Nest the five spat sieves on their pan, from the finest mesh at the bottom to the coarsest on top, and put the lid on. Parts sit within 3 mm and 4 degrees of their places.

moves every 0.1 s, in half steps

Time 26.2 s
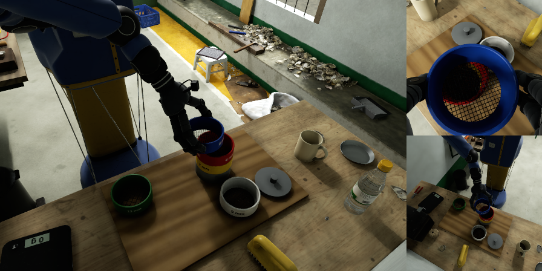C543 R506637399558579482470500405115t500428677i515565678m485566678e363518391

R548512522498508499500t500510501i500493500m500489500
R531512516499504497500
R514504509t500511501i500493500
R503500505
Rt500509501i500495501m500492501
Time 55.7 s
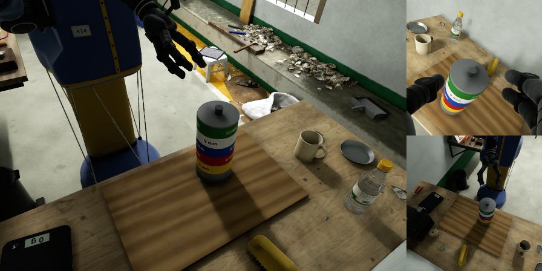C543 R494592420566555449459470414089t500443677i515555678m485555679e361498406

R487490515
hold
hold
R501498503
hold
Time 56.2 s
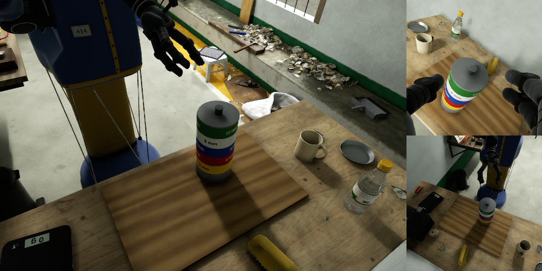C543 R493591421566556449459470414090t500443677i515555678m485556679e360496407

hold
hold
hold
hold
hold
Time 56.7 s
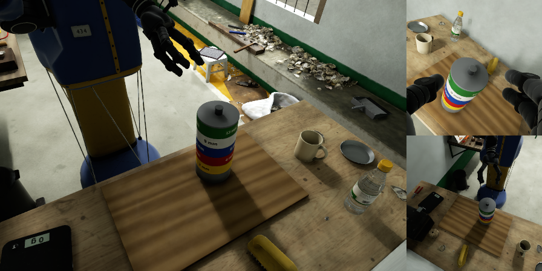C543 R493591421566556449459470414090t500443677i515555678m485556679e360496407

done
